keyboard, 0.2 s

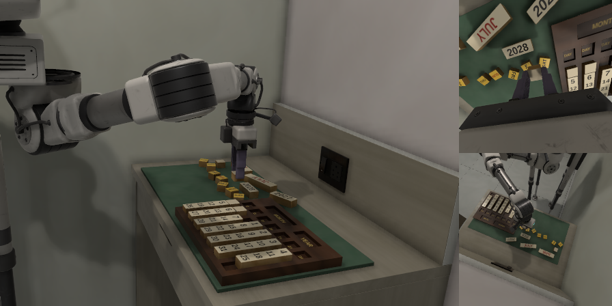R 39 354 1066, 1 100 1, 29 0 -96, 24. Camera 437, 1 28 96, 100 -5 0

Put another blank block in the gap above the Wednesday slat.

> d7 f1 s55 q2 x9
